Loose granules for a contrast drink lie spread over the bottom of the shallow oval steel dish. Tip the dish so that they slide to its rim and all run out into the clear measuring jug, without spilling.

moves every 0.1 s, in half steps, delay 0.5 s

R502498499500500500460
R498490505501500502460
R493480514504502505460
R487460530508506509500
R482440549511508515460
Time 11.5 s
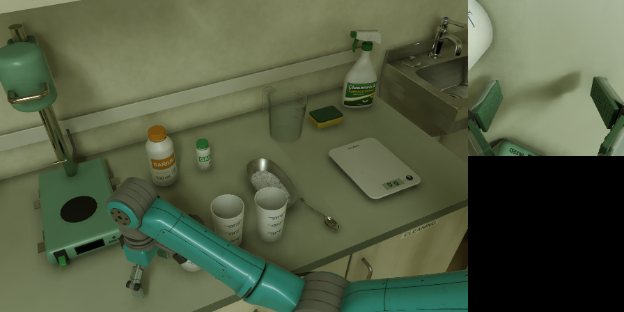C541 R450696377500600500463500407096

R490430566511510519460
R504428575509512520471
R524434579507516521500
R542446580504518520500
R557458580502518519500
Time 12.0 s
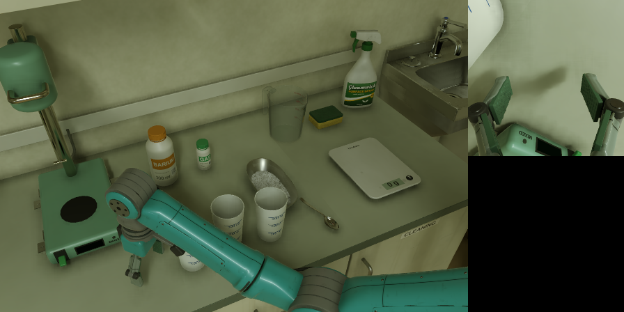C541 R447688384493600505459502409058

R568466575500518520500
R578476568500518520500
R585484563500518515500
R588490557499518513500
R591494554499520513500
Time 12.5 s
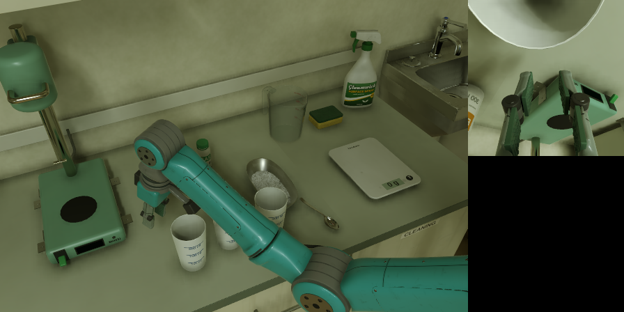C541 R455672406476596513446498416030

R593500549499520513500
R596504545499518513500
R599506542499518512500
R599508537500520509500
R600510535500520509500
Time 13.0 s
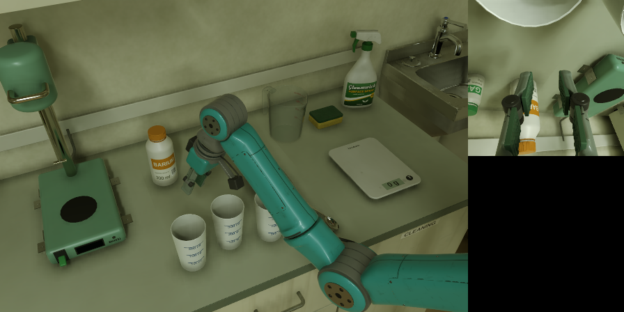C541 R478669423464591518433488427030

R600512533499520507500
R601514532499522507500
R602518528499522507500
R599518527498520505500
R594518524498520505500
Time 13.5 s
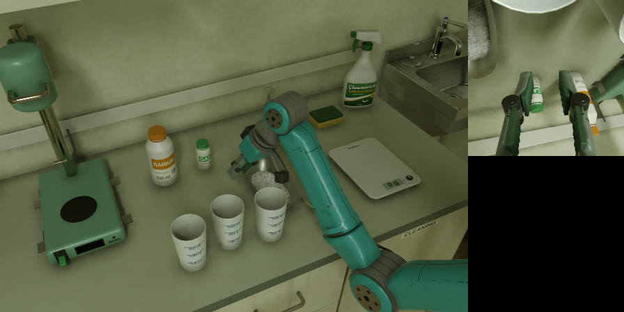C541 R505671435457587525422479441030

R577514516497518503500
R552508510499512503500
R527504506
R512500501500502500500
hold
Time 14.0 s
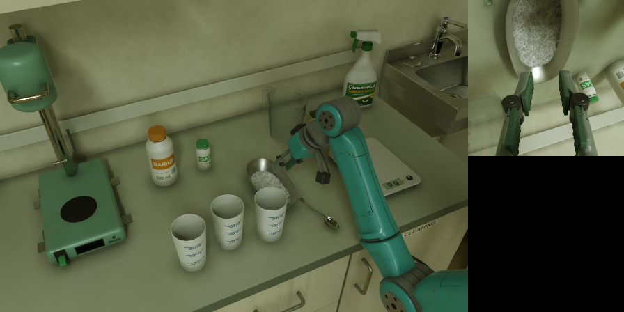C541 R532676443457585532414472458030

hold
R499498498
hold
hold
R501496497
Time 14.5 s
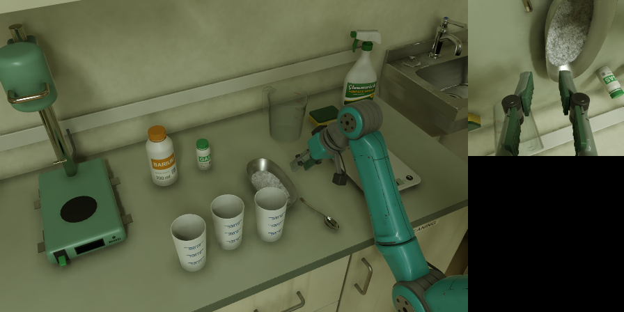C541 R540678445458584533412471463030

hold
R501496497
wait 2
R499508503
R492520508
R485536511
R480546515500498500500
R480546515
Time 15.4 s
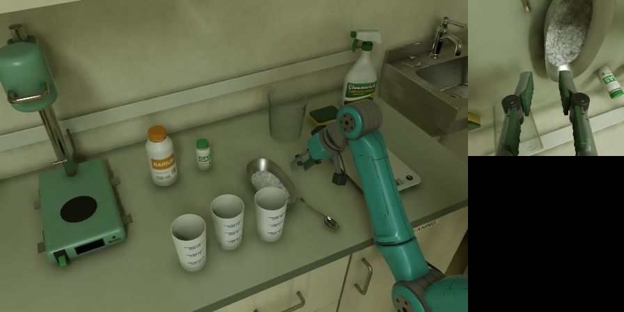C541 R540678445458584533412471463030

R482538514
R485530511
R488524507
R493516505
R496506502
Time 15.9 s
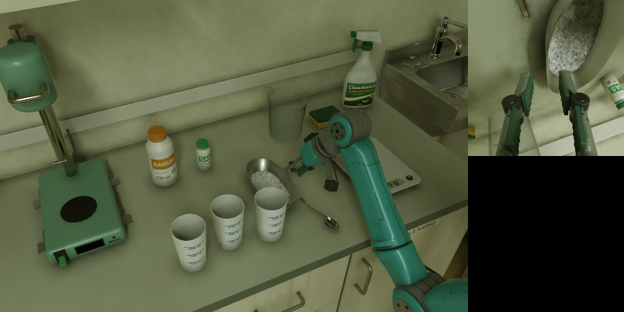C541 R535688449458585533412471462030

R498502501
hold
hold
R502496499500500500470
hold
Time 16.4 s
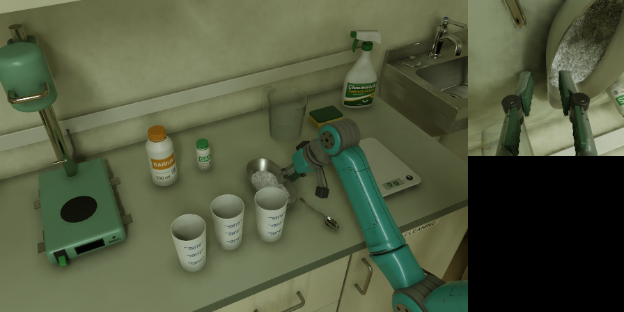C541 R532695451458584533412471462030

hold
hold
hold
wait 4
R501498497
hold
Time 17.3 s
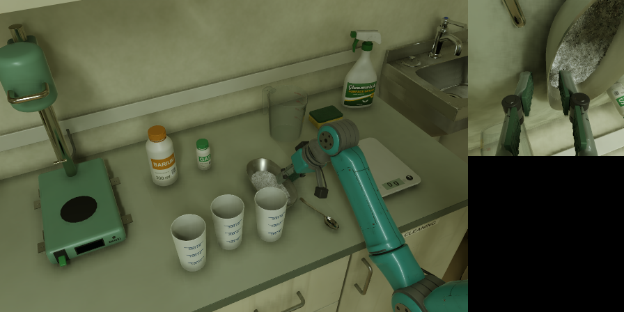C541 R532695451458585533412471462024

hold
R502492499500502500500
R499482503500504500500
R494462507498510501500
R492444512496518500500
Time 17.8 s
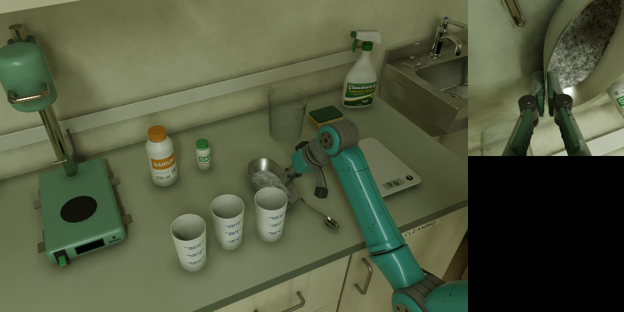C541 R532695451458585533412471462002

R489428520493526499500
R483422527493532499500
R480428529493534499500
R481438530493536499500
R480446533491536500500
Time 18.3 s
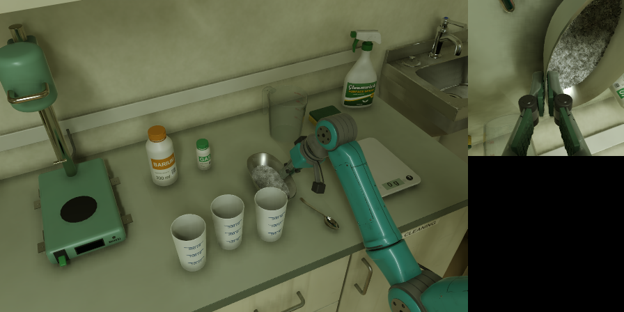C541 R531688453461585535409471470002

R480450533492536501500
R482452534492536501500
R482454534493536503500
R482458534491536504500
R484460533491534504500
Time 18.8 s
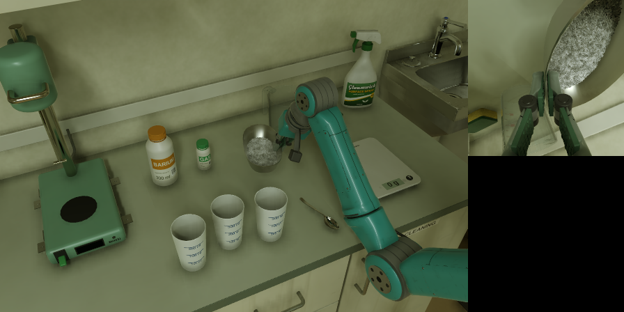C541 R525670462475589538404472504002

R486462532491532504500
R489466529493530505500
R494474520495522504500
R499482512497514503500
R500490504
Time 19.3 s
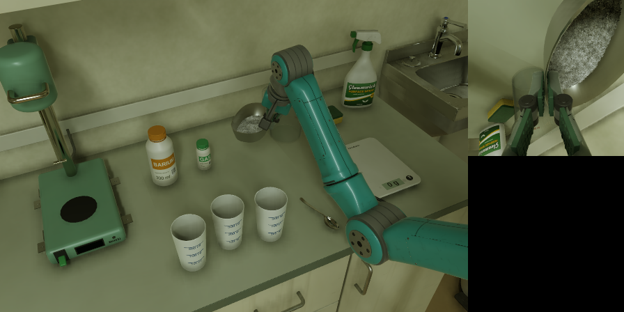C541 R520659472487592537412472539002

hold
hold
hold
hold
hold
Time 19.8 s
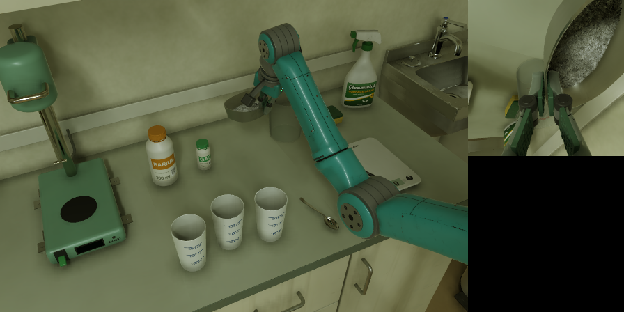C541 R518654477491594534422472556002

R504496498
hold
hold
hold
R501492502499506503500
R499486507497512503500
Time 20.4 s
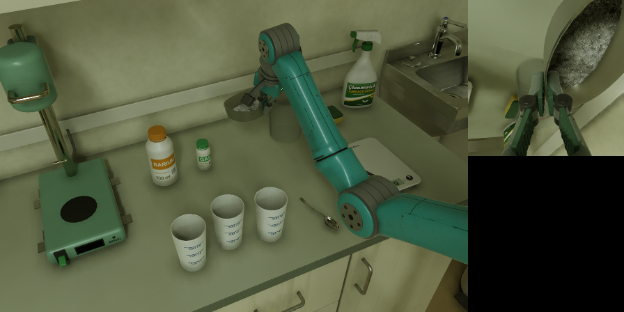C541 R518654477491593534422472556002

R497480514493518505500
R498474521491524508500
R499474522490528511500
R501474522489530514500
R503474521489530514500
R504476518488530516500
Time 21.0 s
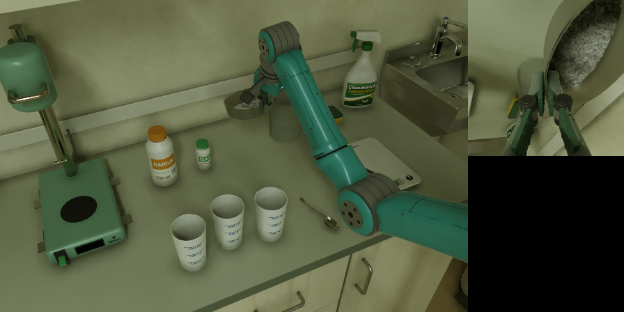C541 R517653479492594533426472561002

R506480515488528518500
R508482514489526520500
R508482514489526520500
R512484512489526520500
R511486510491526524500
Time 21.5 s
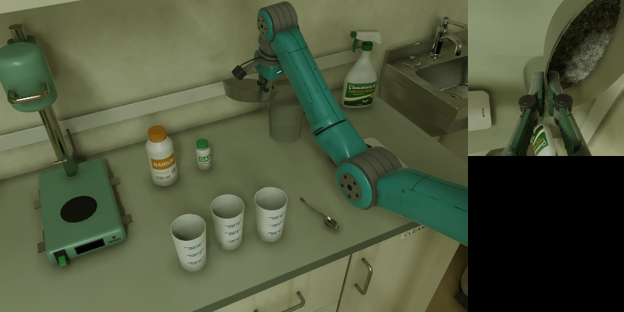C541 R517647486489596524449474582002

R511486510492524526500
R513488510492520526500
R513488510493518525500
R513490510493516525500
R511492506493512525500
